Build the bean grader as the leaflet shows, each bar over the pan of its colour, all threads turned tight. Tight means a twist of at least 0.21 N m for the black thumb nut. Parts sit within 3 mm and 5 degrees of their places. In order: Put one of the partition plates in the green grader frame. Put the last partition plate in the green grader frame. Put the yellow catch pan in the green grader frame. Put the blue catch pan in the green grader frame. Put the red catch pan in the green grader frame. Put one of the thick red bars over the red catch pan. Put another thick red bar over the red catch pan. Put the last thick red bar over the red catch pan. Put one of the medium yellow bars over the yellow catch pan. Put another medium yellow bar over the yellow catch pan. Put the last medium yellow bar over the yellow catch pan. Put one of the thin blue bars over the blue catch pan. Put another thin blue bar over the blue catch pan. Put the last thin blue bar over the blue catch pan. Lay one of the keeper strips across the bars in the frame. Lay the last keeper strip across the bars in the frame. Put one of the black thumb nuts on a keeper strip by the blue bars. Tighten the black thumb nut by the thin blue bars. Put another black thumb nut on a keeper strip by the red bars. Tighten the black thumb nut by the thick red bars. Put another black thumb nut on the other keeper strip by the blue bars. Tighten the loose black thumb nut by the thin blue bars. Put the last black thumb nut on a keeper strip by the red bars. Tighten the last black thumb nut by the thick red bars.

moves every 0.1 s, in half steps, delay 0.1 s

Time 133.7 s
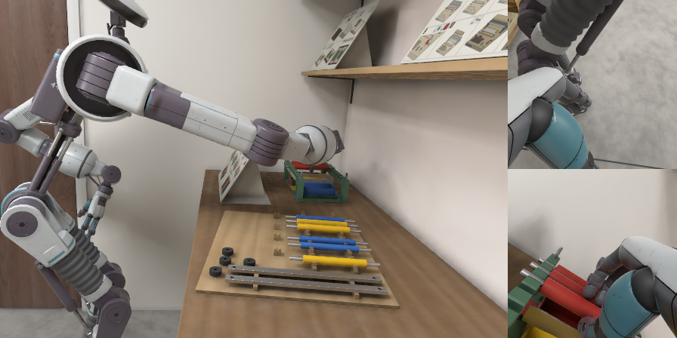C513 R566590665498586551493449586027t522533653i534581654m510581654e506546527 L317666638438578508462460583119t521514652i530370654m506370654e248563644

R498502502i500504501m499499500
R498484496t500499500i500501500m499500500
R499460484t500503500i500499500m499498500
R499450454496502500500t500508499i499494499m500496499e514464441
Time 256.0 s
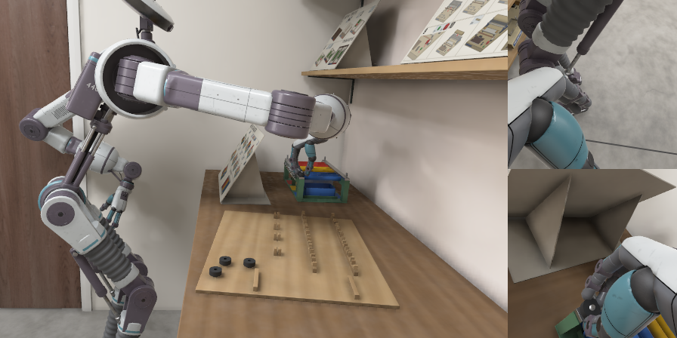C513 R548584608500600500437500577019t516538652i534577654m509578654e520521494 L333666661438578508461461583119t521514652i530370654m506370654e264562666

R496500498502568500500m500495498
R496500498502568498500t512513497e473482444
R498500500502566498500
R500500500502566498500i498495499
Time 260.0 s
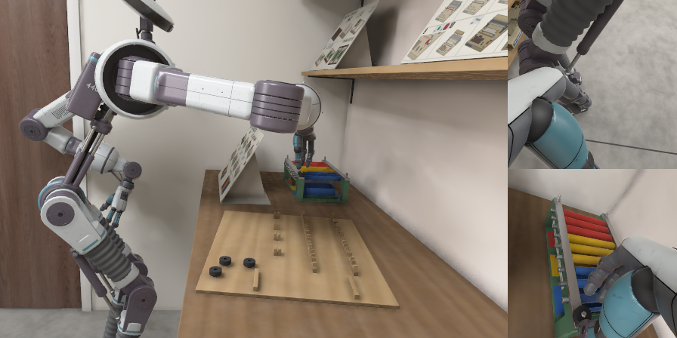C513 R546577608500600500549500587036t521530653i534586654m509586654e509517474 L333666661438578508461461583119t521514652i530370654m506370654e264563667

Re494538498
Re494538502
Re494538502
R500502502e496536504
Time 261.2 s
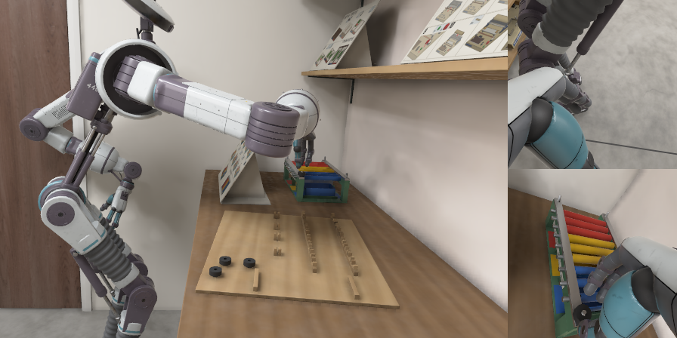C513 R546575606501600500549499587036t521530653i534586654m509586654e507529473 L333666661438578508461461583119t521514652i530370654m506370654e264563666

R461500412500492502500
R456514398500492502500
R456518396500490502500
R458518398500490502500
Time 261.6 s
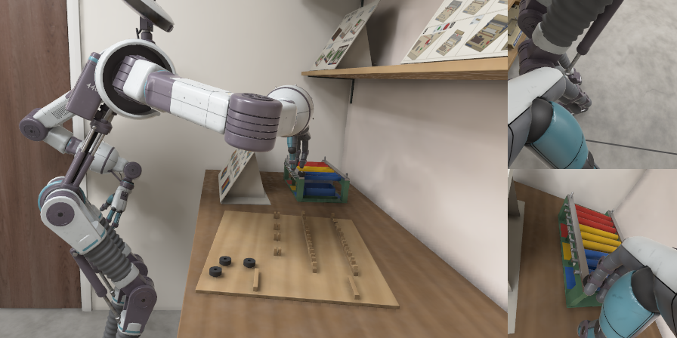C513 R536575585501600500542499591037t521529653i534586654m509586654e491522453 L333666661438578508461461583119t521514652i530370654m506370654e264563667

R458518398500492502500
R456518396500492502500
R456518396500490500500
R456518398500490500500
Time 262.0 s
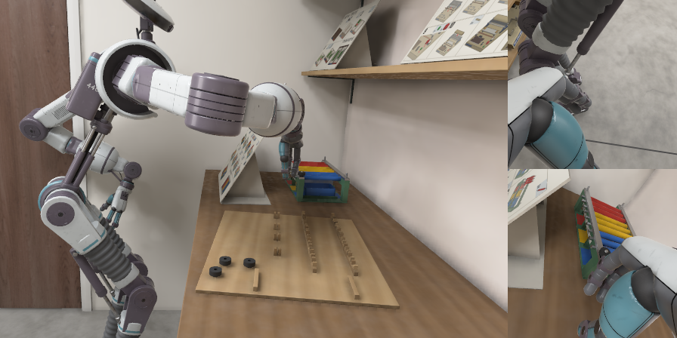C513 R528578567501600501537499593037t521529653i534586654m509586654e477514441 L333666661438578508461461583119t521514652i530370654m506370654e264563667

R456518398500492502500
R458518398498492502500e403438454
R456518396498490502500e406444466
R456516398500490502500e404446470
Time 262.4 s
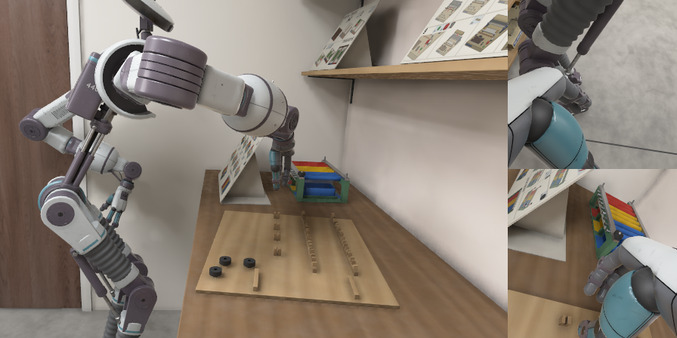C513 R519582546502600500531499595037t521529653i534586654m509586654e456501429 L333666661438578508461461583119t521514652i530370654m506370654e264562666

R456518396500492502500e404450476
R458516396500492502500
R458518396498490502500
R458518398498490502500
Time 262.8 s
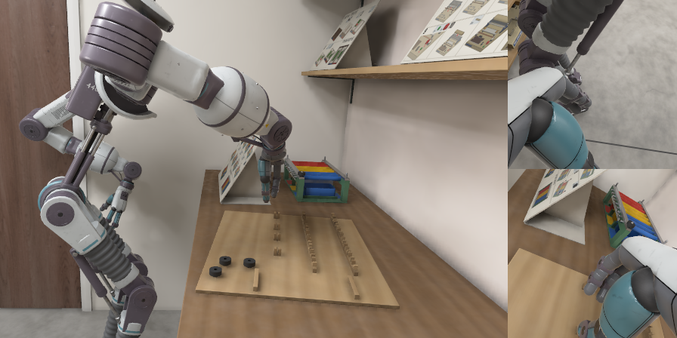C513 R510585525502600501525499597037t521529653i534586654m509586654e436490424 L333666661438578508461461583119t521514652i530370654m506370654e264563667

R456518398498490502500
R456518398500492502500
R458518396500492502500e420496495
R458518398498490502500
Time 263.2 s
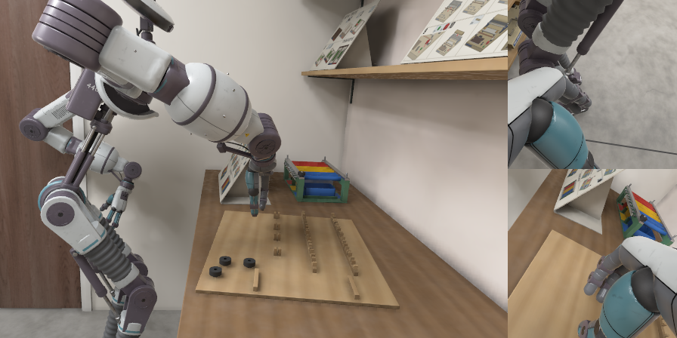C513 R501588503501600501518499598037t521529653i534586654m509586654e418484422 L333666661438578508461461583119t521514652i530370654m506370654e264563667

R458518398498490502500
R456518398498492502500
R456518396498492502500
R456518396498490502500
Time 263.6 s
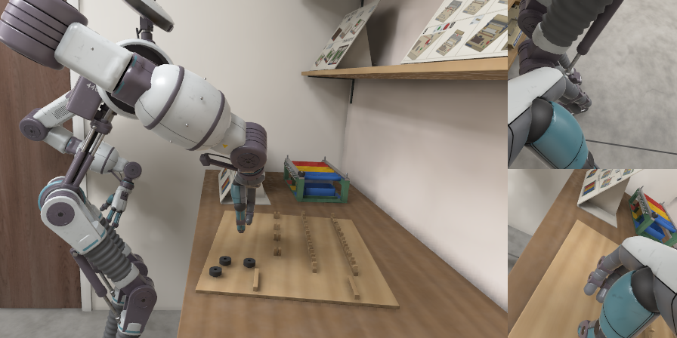C513 R492592482501600501512499599037t521529653i534586654m509586654e403484422 L333666661438578508461461583119t521514652i530370654m506370654e264562666

R458520400498490502500
R467532422498492502500
R479540445498494500500
R490530473
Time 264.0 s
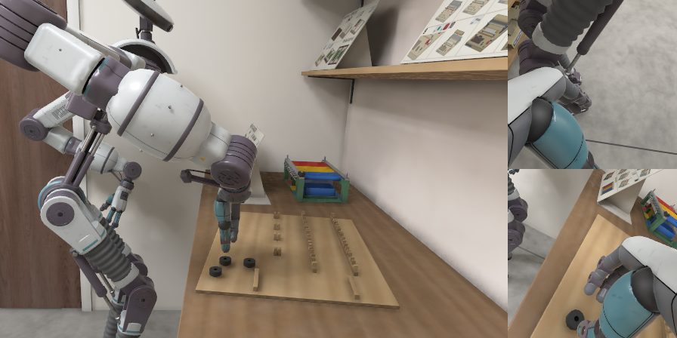C513 R483598463502600501505499600037t521529653i534586654m509586654e393486423 L333666661438578508461461583119t521514652i530370654m506370654e264563666

hold
R500500500498500502500
hold
R502502502
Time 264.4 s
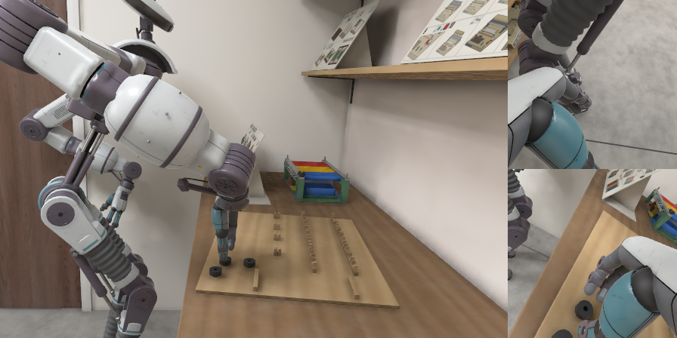C513 R483600461501600500505500600037t521529653i534586654m509586654e393486423 L333666661438578508461461583119t521514652i530370654m506370654e264563666

R503516510
R503532518
R503538514
R502534506
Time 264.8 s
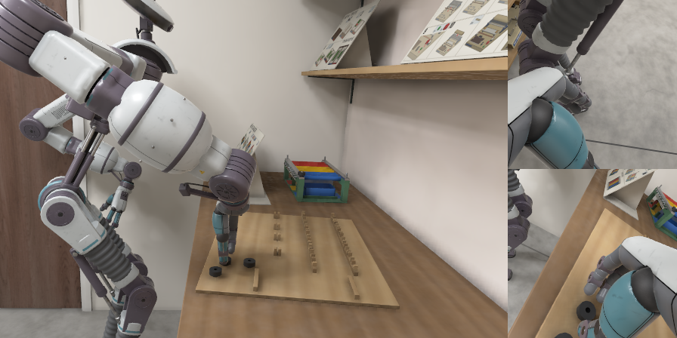C513 R483604464501600500505500600037t521529653i534586654m509586654e396487422 L333666661438578508461461583119t521514652i530370654m506370654e264563667

R500520500
hold
hold
hold
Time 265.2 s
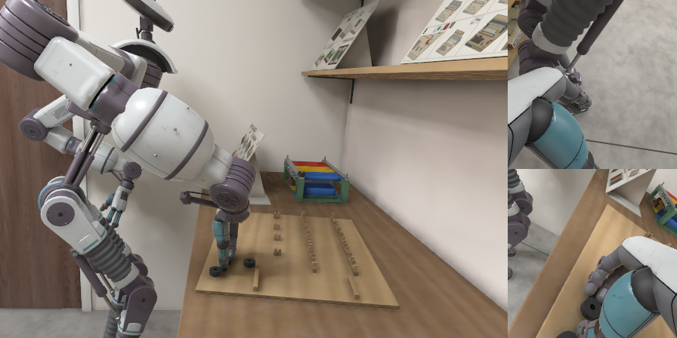C513 R484608464501600500505500600037t521529653i534586654m509586654e398489422 L333666661438578508461460583119t521514652i530370654m506370654e264563667

Rt500501500m500498500
Rt500505500i500497500m500495500
Rt500508500i500493500m500492500
Rt500509500i500490500m500495500
Rt500503500i500497500m500495500
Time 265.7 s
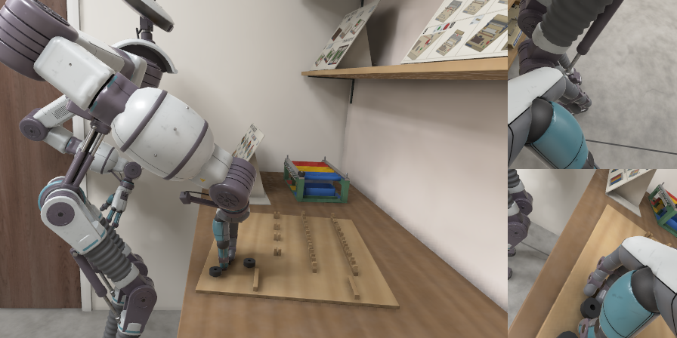C513 R484608464501600500505500600029t521533653i534584654m509582654e398489422 L333666661438578508461460583119t521514652i530370654m506370654e264563667

Rt500498500m500499500
Rt501509498i499497499m500495498
Rt502520494i499491498m499491496
R500496500t502521494
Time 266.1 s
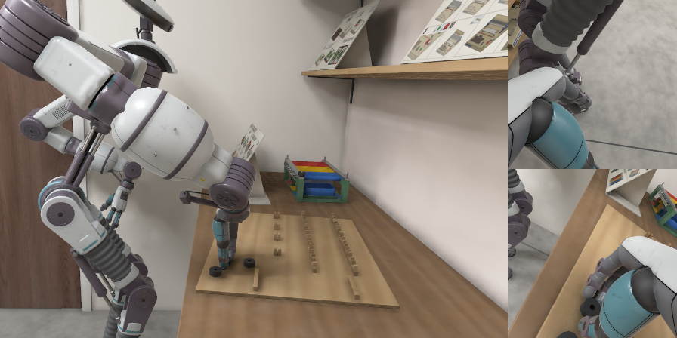C513 R484608464501600500505500600024t521535653i534580654m509579655e398489422 L333666661438578508461461583119t521514652i530370654m506370654e264563667

R502478506t501518495i499491498m499491497
R507456514t501516496m500491497
R518448541t501515496m500492497
R530454568500502500500t501514496i499492498
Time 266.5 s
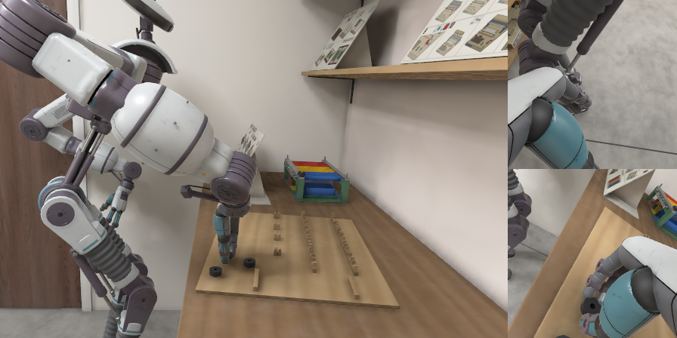C513 R484603465501600500505500600020t522538653i534579654m508578654e397487422 L333666661438578508461460583119t521514652i530370654m506370654e264563667

R539464590i499493498
R544472600
R546478601500502500500
R546478601t501516495i499492497e568512498
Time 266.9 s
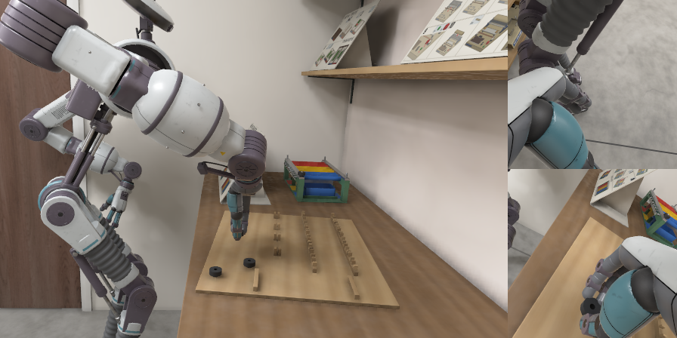C513 R493594485501600499506501600020t522538653i534579654m509578654e408485422 L333666661438578508461460583119t521514652i530370654m506370654e264563667

R546476601e568518498
R546476603502502500500
R546478603
R544478602t501518495i498491498m500491497
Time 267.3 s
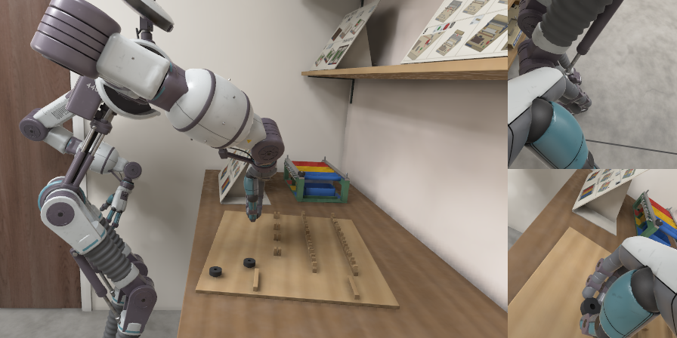C513 R502590506500600499508501600020t522538653i534579654m509578654e425489422 L333666661438578508461460583119t521514652i530370654m506370654e264563667

R544478602502502498500
R544478604
R546480603
R546480601500502498500
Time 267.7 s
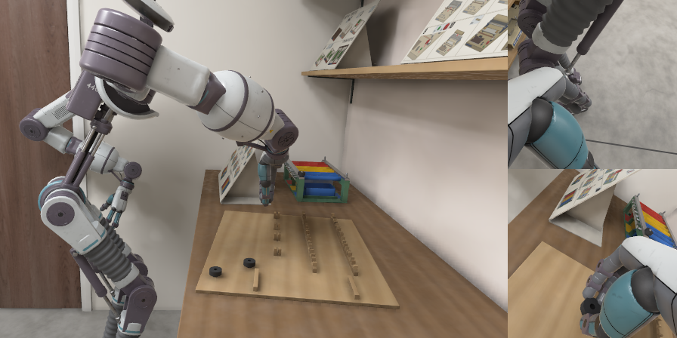C513 R510586525500600500509500600020t522538653i533579654m509578654e438493424 L333666661438578508461460583119t521514652i530370654m506370654e264563667

R546482601t501516495i499492497m499492497
R546482601
R546482603502502500500t500512497i499493498m500494498
R544482604t501515496i499492498m500493497
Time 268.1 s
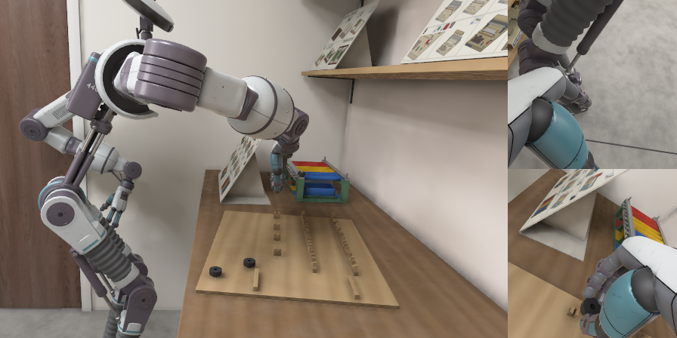C513 R520582546500600499509501600020t522538653i533579654m509578654e459503430 L333666661438578508461460583119t521514652i530370654m506370654e264563667

R546482603t501517495i499491498m500492497
R546482603500502498500t501517495
R546484603e590538567
R544486604t501516496e586530571
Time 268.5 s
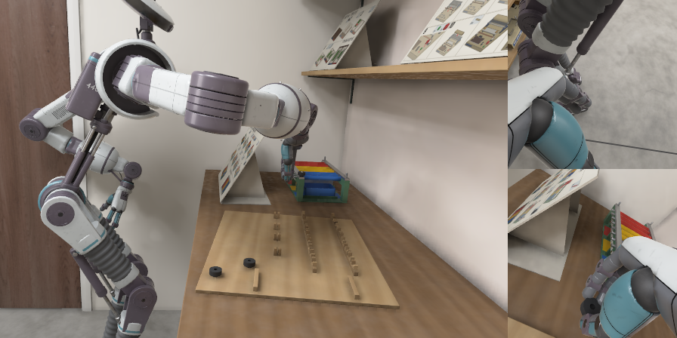C513 R530578568500600500511500599020t521538653i534579654m509578654e479515442 L333666661437578508461460583119t521514652i530370654m506370654e264563667

R546484603502502498500
R546486603
R544488604500502498500t501515496i499493498m500493497
R544488602500502498500t501514496
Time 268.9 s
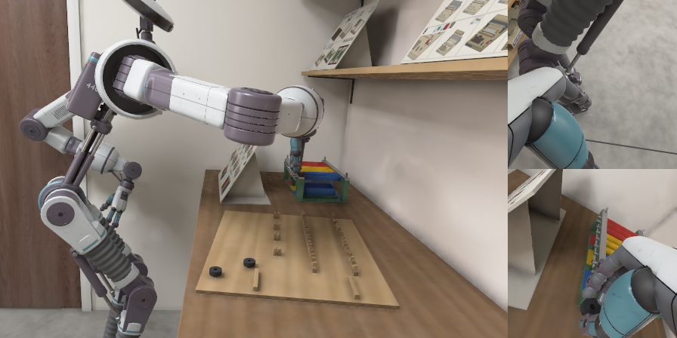C513 R539575590500600500512500599020t521538653i534578654m509578654e497521459 L333666661437578508461460583119t521514652i530370654m506370654e264563667

R546490603e566514592
R546492603t501513496i499494498m499494498e560510595
R546492603502502498500e554510595
R546492603e550508599
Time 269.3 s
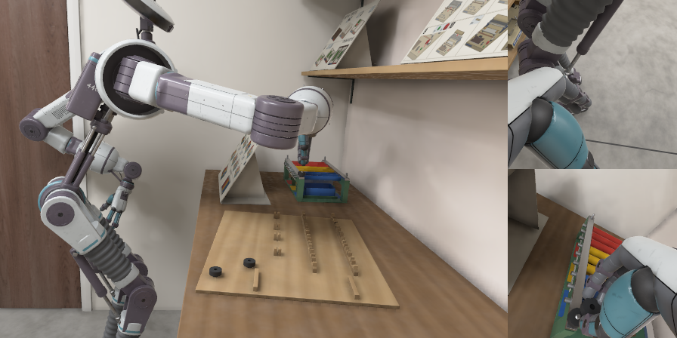C513 R549573611499600500513500599020t521537653i534579654m509578654e512525479 L333666661437578508461460583119t521514652i530370654m506370654e264563667

R546494601500502498500t501514496i499493498m500493497
R546494603500502498500t501515496i499492498m500492497
R546496603t501516496
R546498603502502498500
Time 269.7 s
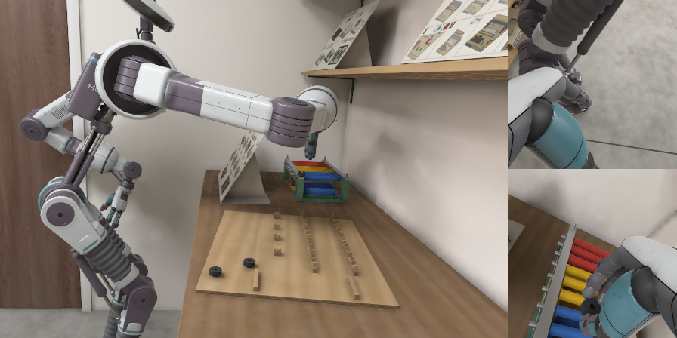C513 R559571633499600500514500599020t521538653i534579654m509578654e522527501 L333666661437578508461460583119t521514652i530370654m506370654e264563667

R546498603e524496607
R548498603500502498500
R548498603t501514496m500493497
R546500601502502498500
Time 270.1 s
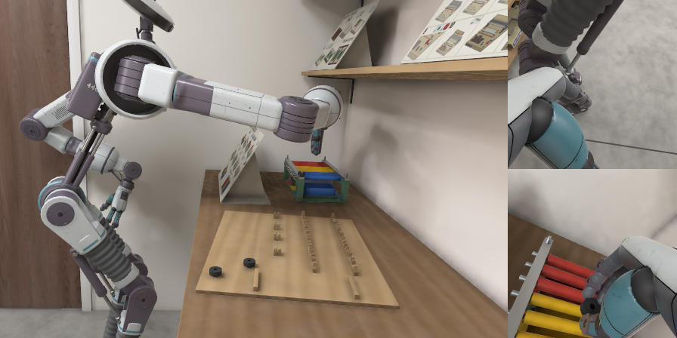C513 R569571655499600500515500599020t521538653i534579654m509578654e527526525 L333666661438578508461460583119t521514652i530370654m506370654e264563667

R546498601502502496500
R548498601502502496500e499482620
R548504603
R544512598500502498500
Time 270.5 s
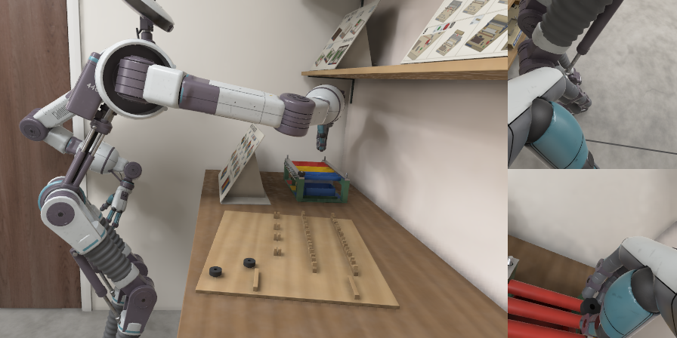C513 R580571679499600501516500599020t521538653i534579654m509578654e527524557 L333666661437578508461460583119t521514652i530370654m506370654e264563667

R532534572
R523548543502502496500
R513542513502502496500
hold
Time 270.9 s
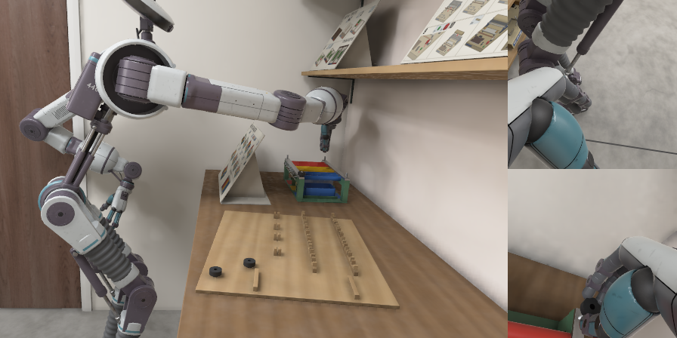C513 R585576693499600500517500599020t521538653i534579654m509578654e524525572 L333667661438578508461461583119t521514652i530370654m506370654e264563667

Rt501513497i499493498m499494498
hold
hold
Rt501513496
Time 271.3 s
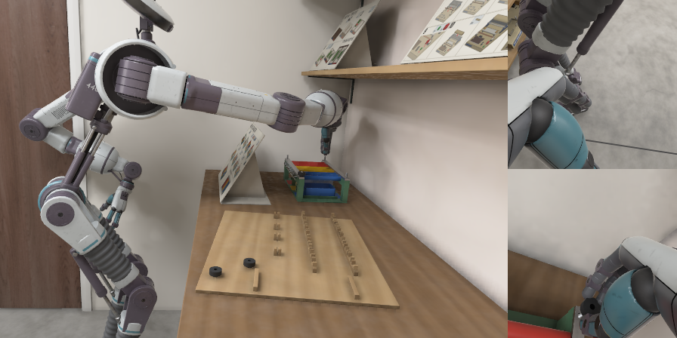C513 R586578693500600501518499598020t521537653i534579654m509578654e524526572 L333666661438578508461460583119t521514652i530370654m506370654e264563667

R502502500
R502502502
R500502502
hold
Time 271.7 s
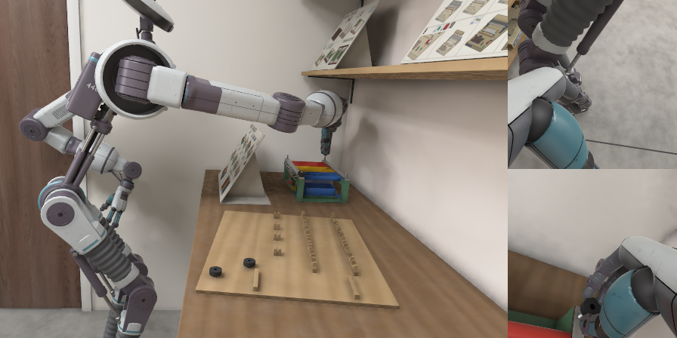C513 R586579693500600501518499598020t521538653i534579654m509578654e523526572 L333666661438578508461460583119t521514652i530370654m506370654e264563667

Rt501515496m500493497
Ri498492497
R500502498
R502506498
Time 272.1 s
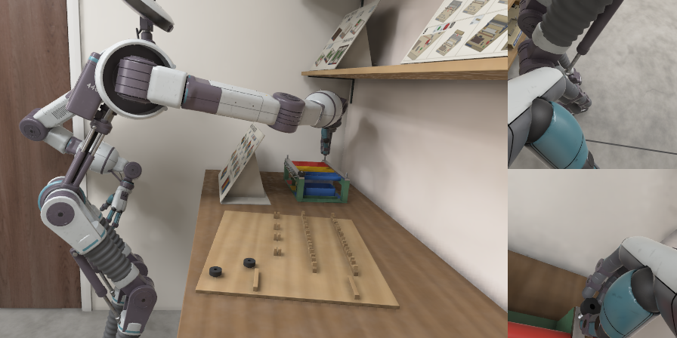C513 R586579693500600501518499598020t521538653i534578654m509578654e523527573 L333666661438578508461461583119t521514652i530370654m506370654e264563667

R502510498
R500510498502500500500t501517495i499491498m499492497
R500510500
R500508500t501518495
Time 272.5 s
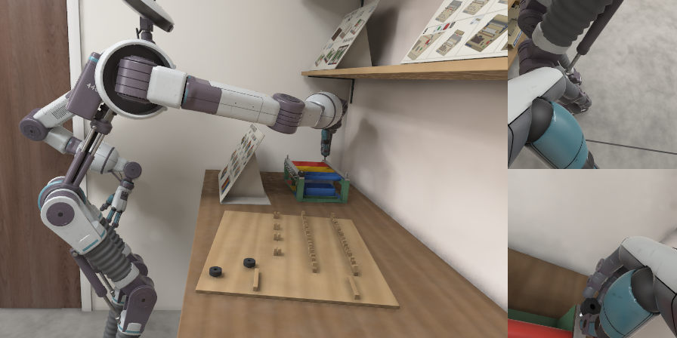C513 R586580693500600501518499598020t521538653i533579654m509578654e523528572 L333666661438578508461461583119t521514652i530370654m506370654e264563667

R500506500m500492497
hold
Rt502516495
hold
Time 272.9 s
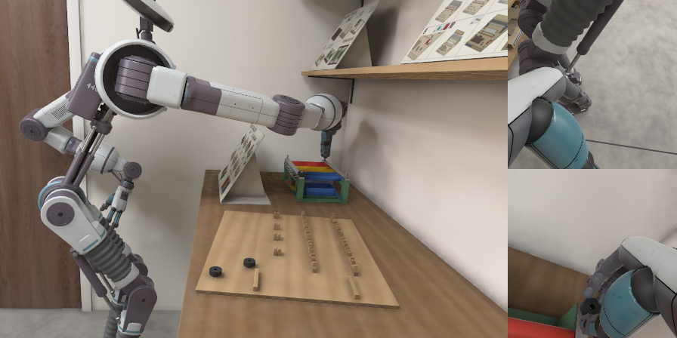C513 R586582693500600502518498598020t521538653i534579654m509578654e523529572 L333666661438578508461461583119t521514652i530370654m506370654e264563667

Rt501515496m500493498
hold
hold
hold
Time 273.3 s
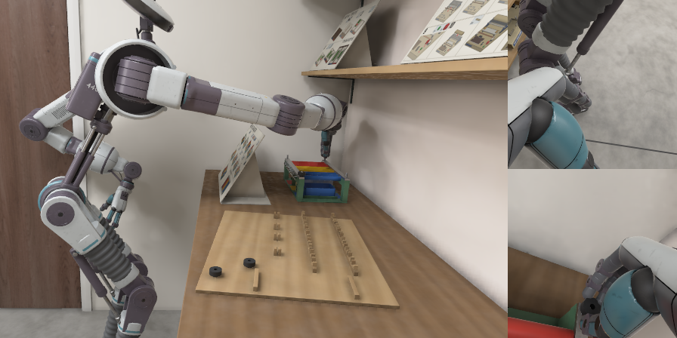C513 R586582693500600502518498598020t521538653i534578654m509578655e523529572 L333666661438578508461461583119t521514652i530370654m506370654e264563667

R500498500t501514496i499493497
hold
Ri499493498
Rt501515496
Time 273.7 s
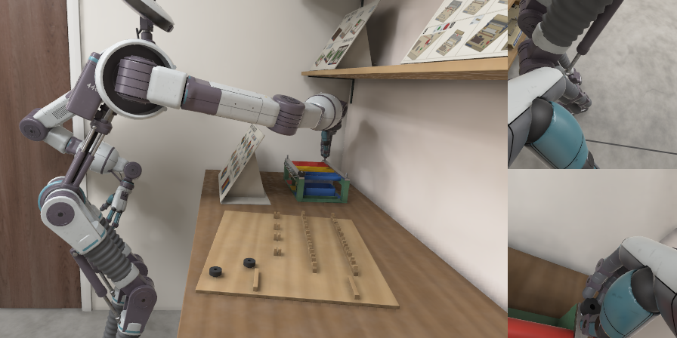C513 R586582693500600502518498598020t521537653i534578654m509578655e523528572 L333666661438578508461461583119t521514652i530370654m506370654e264563667

Rt502516496i498492498m499492497
R500504500
R500508500
R498512500t501515496m500493497
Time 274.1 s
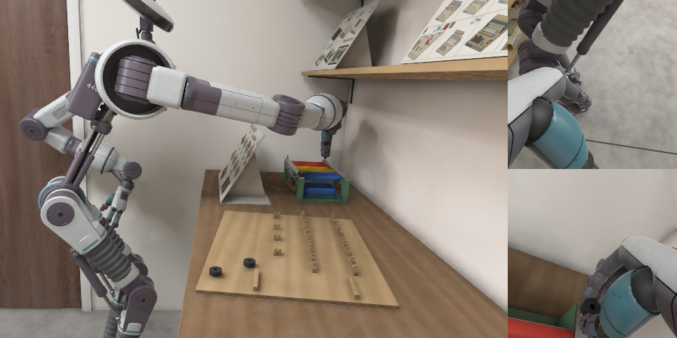C513 R586582693500600502518498598020t521538653i533579654m509578655e523529572 L333666661438578508461461583119t521514652i530370654m506370654e264563667

R500510500
R500506500t501514496m500494497
hold
Rt500509498i500495499m500496499
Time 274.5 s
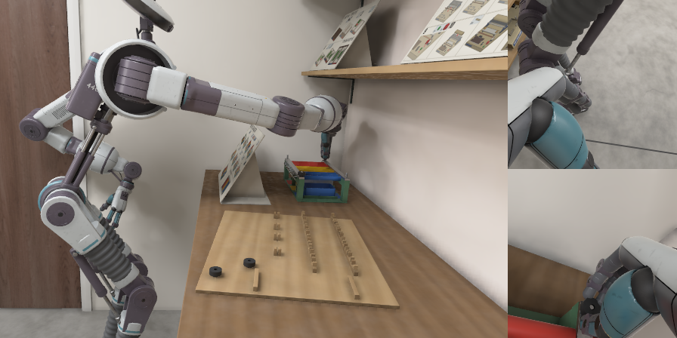C513 R586584693500600502518498598020t522537653i533579654m509577654e523530572 L333666661438578508461461583119t521514652i530370654m506370654e264563667

hold
R500500500t500507498i500496499m500497499
Rt500503499i499498499m500499499
Rt500500499i499500500m500500499
Rt500499500i499501500m500501500
Ri500501500m500501500
Ri500501500m500501500
Rt500498500i500503500m500503500
Rt500493500i500507500m500509500
Rt500490500i500510500m500511500
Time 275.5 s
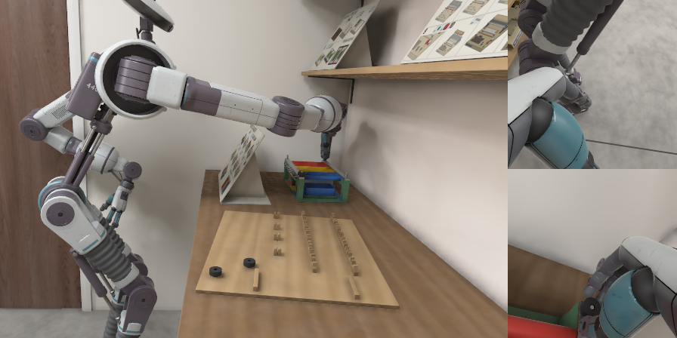C513 R586584693500600502518498598027t521534653i533582654m509581655e523530572 L333666661438578508461461583119t521514652i530370654m506370654e264563667

Ri501508500
Ri501504500
hold
hold
R498502504506500500500
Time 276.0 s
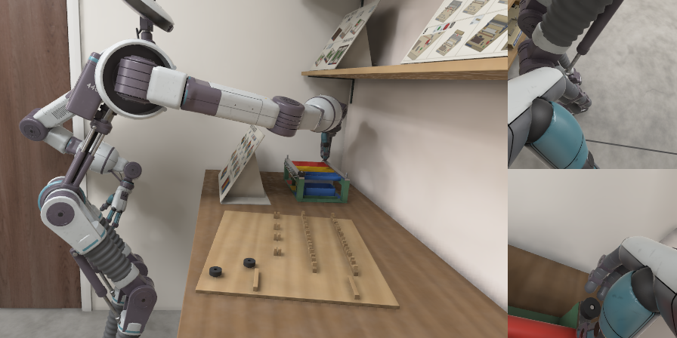C513 R586584693500600502518498598045t521525653i534591654m509591655e523530572 L333666661438578508461461583119t521514652i530370654m506370654e264563667

R498502506512500497500
R500502504
hold
R500498502502500500500
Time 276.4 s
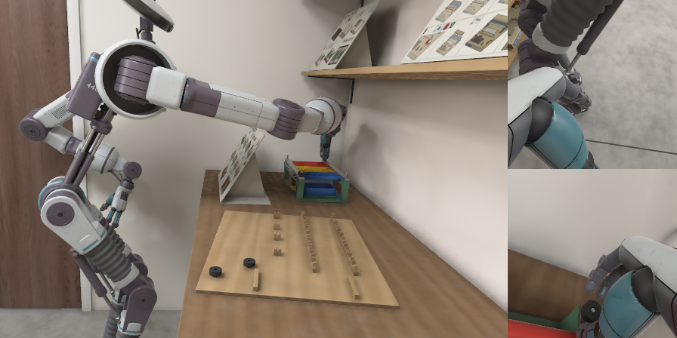C513 R586584693501600507518493598045t521525653i534591654m509591655e523532570 L333666661438578508461461583119t521514652i530370654m506370654e264563667

hold
R498500504
R487500523e497492516
R479500543
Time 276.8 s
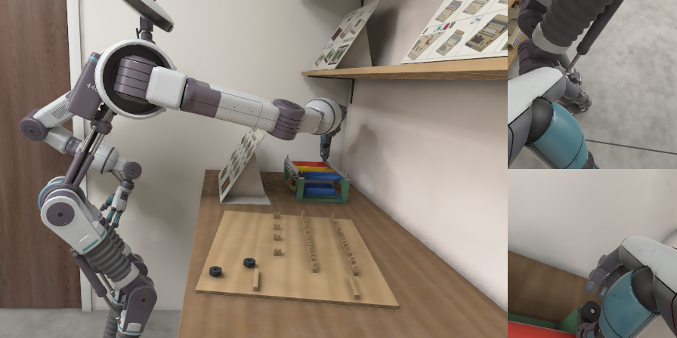C513 R586584694501600507518492598045t521525653i534591654m509591655e523532570 L333666661438578508461461583119t521514652i530370654m506370654e264563667

R485498553
R501500550t500504500
R522502539t499508499
R539502522t496509499
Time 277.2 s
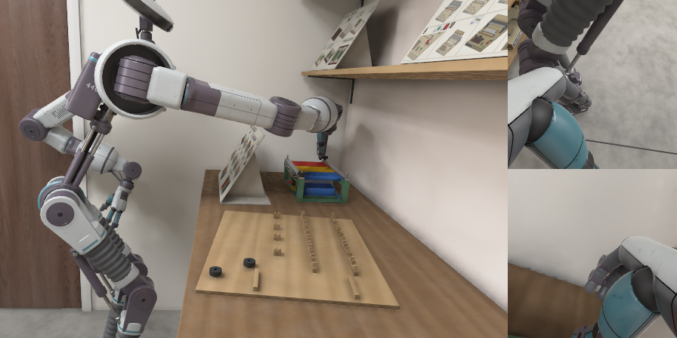C513 R583584703501600507518492598051t525519654i534591654m509591655e521530579 L333666661438578508461460583119t521514652i530370654m506370654e264563667

R548502495t494507499
R543504473t492502500
R526504456t493498500
R505504450t494493501
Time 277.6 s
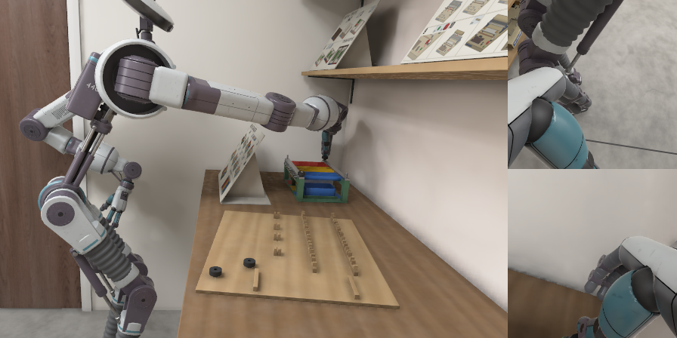C513 R591584704501600508518492598035t521535652i534591654m509591655e518528586 L333666661438578508461461583119t521514652i530370654m506370654e264563667

R481504457t498489502e527514422
R462504474t502486502
R454502501t506489502
R457500525t508494501
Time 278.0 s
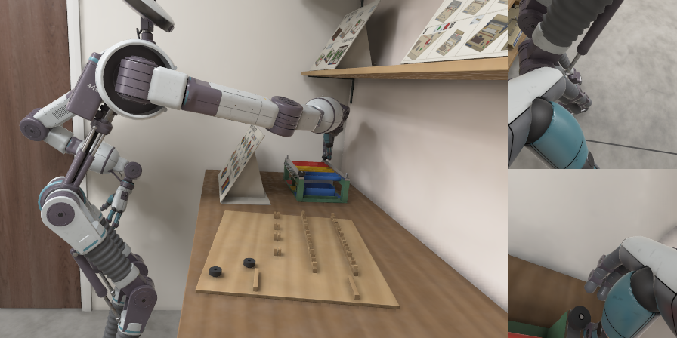C513 R588584696502600507518492598046t513524653i534591654m509591655e523531573 L333666660437578508461460583119t521514652i530370654m506370654e264563667

R474502540t509499501
R497504546t508505500
R522502539t504509499
R539502524t500512499
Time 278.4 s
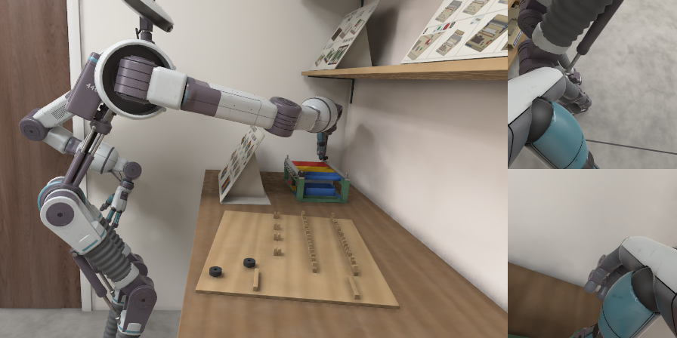C513 R583584703501600507518492598056t525514654i534591654m509591655e521531579 L333666661438578508461460583119t521514652i530370654m506370654e264563667

R544502497t495511499
R541504474t493506499
R528504456t491501500
R509504447t491494501
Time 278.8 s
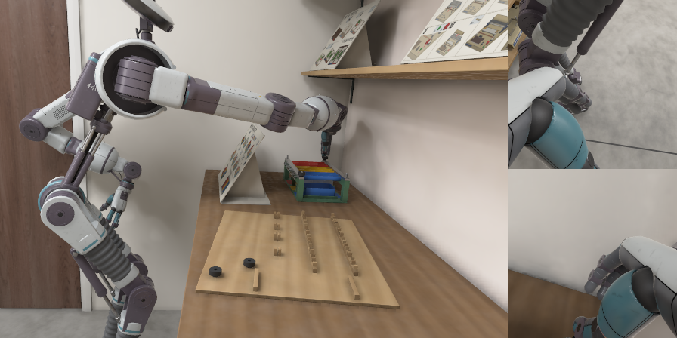C513 R590584705501600508518492598037t528533652i534591654m509591655e518528588 L333666661438578508461461583119t521514652i530370654m506370654e264563667

R483506455t493488502e526514422
R464508470t497482503e522512429
R452506497t503480503
R453508521t508485502
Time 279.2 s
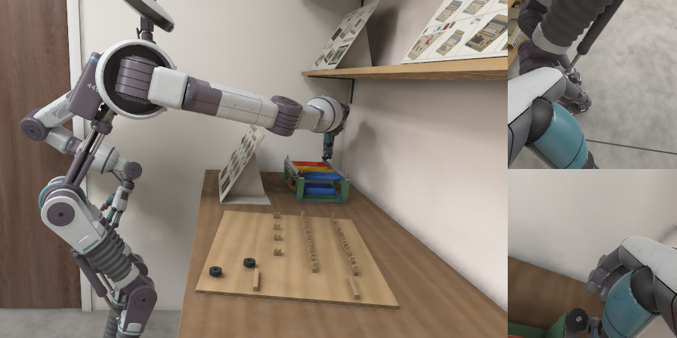C513 R589583697502600507518492598038t511533651i534591654m509591655e522530575 L334666661438578508461460583119t521514652i530370654m506370654e264563667

R474502542t510494501
R497504548t509501501
R520502539t507508501
R537504522t502513500
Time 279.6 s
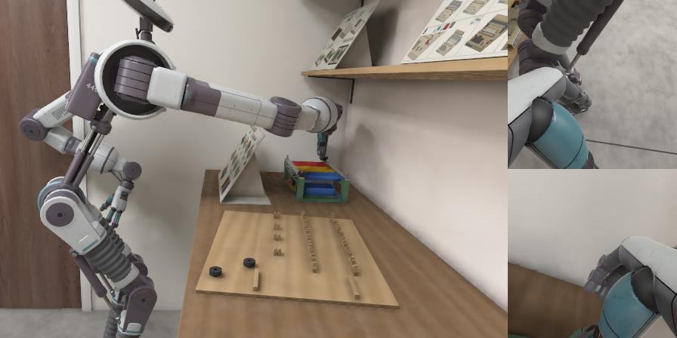C513 R584584704501600507518493598060t525511654i534591654m509591655e520530582 L333666661438578508461460583119t521514652i530370654m506370654e264563667

R546502497t496514499
R545504475t494511499
R530504456t491504500
R509506447t489496500
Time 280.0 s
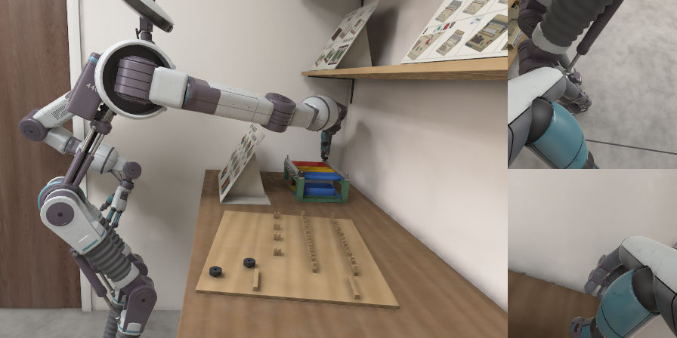C513 R590584706501600508518492598039t531532652i534591654m509591655e518528588 L333666661438578508461461583119t521514652i530370654m506370654e264563667

R485506453t488489501e526514422
R466506466t491479503e522512429
R455506491t497472505
R453512513t502471505
